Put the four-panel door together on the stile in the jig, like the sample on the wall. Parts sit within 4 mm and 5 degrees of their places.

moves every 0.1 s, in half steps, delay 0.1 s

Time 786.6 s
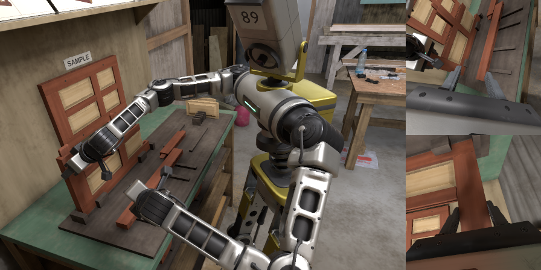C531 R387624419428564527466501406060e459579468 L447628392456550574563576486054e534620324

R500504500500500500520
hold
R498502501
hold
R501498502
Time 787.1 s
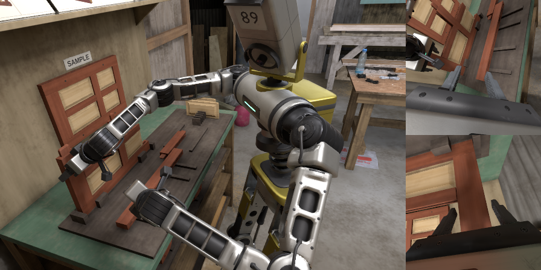C531 R387624419428564527466501406080e459579468 L447628392456550575563576486054e534620324

R506494499
R515486495
R528474489
R540464486500502500480
R550460495500506500500
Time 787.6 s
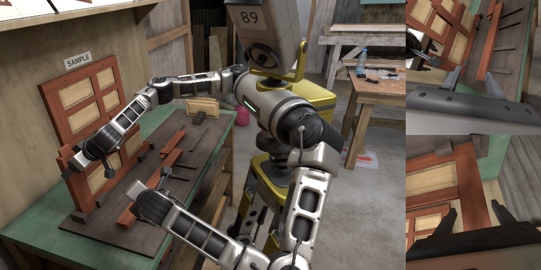C531 R391620418428564527466501406080e459577469 L447628392456550575563576486054e534620324

R554462513499514498478
R556476549497530499500
R554490585497546499500
R557504610499556498500e497474546
R558514623499564498500e500456548
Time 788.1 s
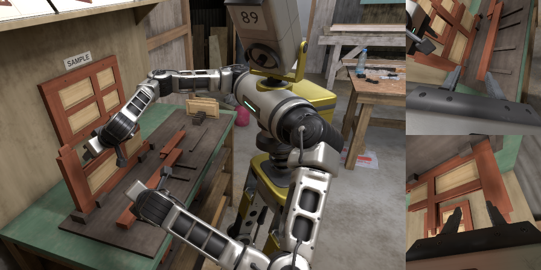C531 R408614433440565546438499421056e458571478 L447628392456550575563576486054e534620324

R560524626499566498500e503456549
R562534626499566498500e505460550
R563542623497566499500e506466548
R561548619497564499500e509470549
R559558614497562497500e505496555
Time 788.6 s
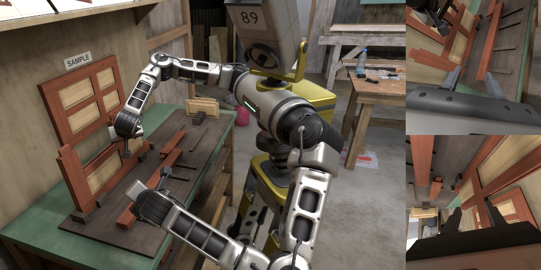C531 R423622464472566569407498465056e459562489 L447628392456550575563576486054e534620324

R558568608497560497500e503524565
R555578600499556498500
R551582591499552498500
R545586579499544498500
R537586567497536499500
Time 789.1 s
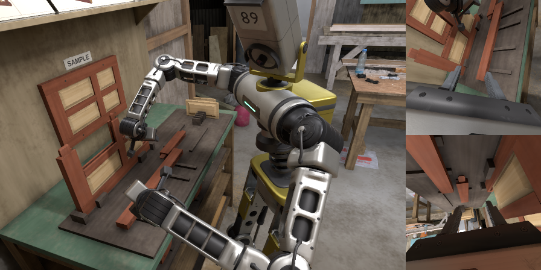C531 R438642491511568572401499516056e461568505 L447628392456550575563576486054e534620324

R526576547498526501500
R516562530500518500500
R508540514
R504522505500502500500
R501510502
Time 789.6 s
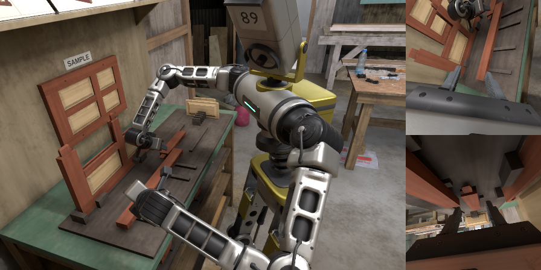C531 R443658500525568569406500534056e462578511 L447628392456550574563576486054e534620324

hold
hold
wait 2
R503504507
R508512514498502501500
R511518519
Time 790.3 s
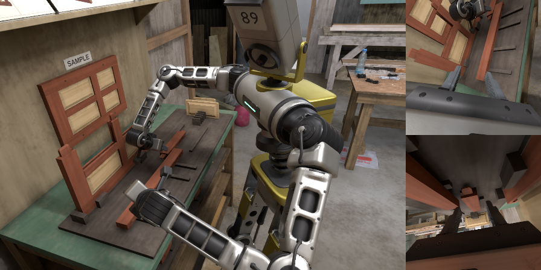C531 R444660502525569568406500534056e462579512 L447628392456550575563576486054e534620324

R510518522
R508516518
R506512513
R509508505
R515504500
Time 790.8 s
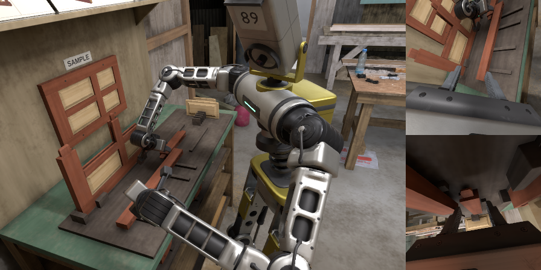C531 R446664506525569568406500535056e463581515 L447628392456550575563576486054e534620324

R518500496
R515500495
R504502500
R493506510
R492512517
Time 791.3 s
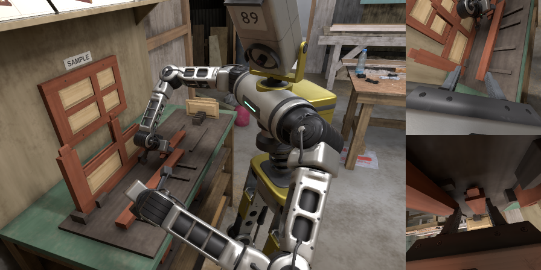C531 R449665506525569568406500534056e464581516 L447628392456550575563576486054e534620324

R498518521
R503520521499500498500
R506520522
R506518517e508516514
R503512512500500500460e508516514
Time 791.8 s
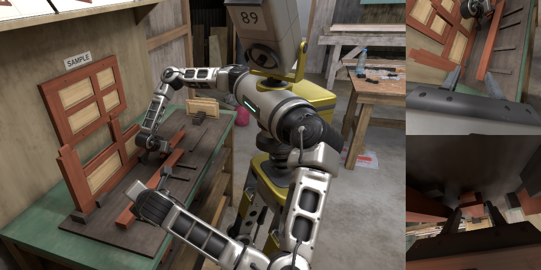C531 R449670511526569568406501535056e465583518 L447628392456550575563576486054e534620324

R501506506500500500460
R501502502500500500460
R501502502501500502490
R501500502500500500490
R501494502500500500490
R501484502
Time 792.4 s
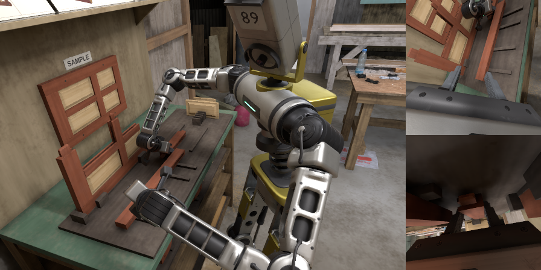C531 R450671512526569568406500535045e466585519 L447628392456550575563576486054e534620324

R500466500
R497452499500504504500
R494444501495510513500
R488440503490518522500
R482436504485528533500
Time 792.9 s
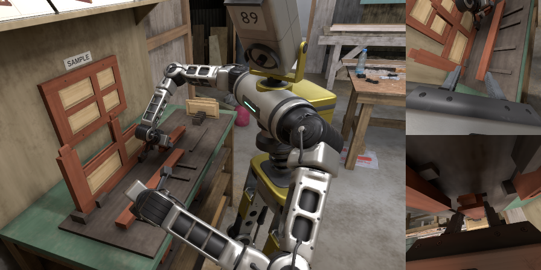C531 R449661513524571566408496538045e469579525 L447628392456550575563576486054e534620324

R478432506480534542500
R474430505478538548500
R470428507479540549500
R468426508479540549500
R470424507477538550500
